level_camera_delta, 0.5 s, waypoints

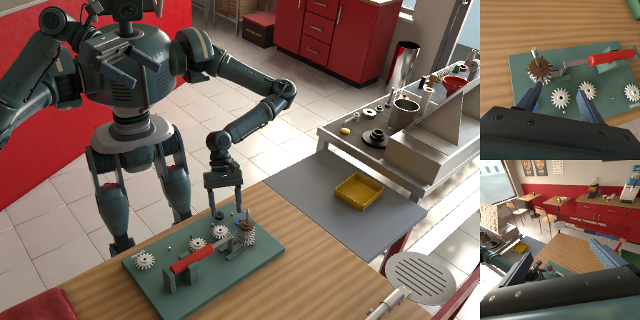R -189 389 803, 88 37 -29, -25 -14 -96, 110. L 4 853 868, 15 81 -57, -96 -1 -26, 67. Base. Camera 977, 3 61 80, 100 -5 0

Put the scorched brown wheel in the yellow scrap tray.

R500500500 L559504471498477500500 B500500500
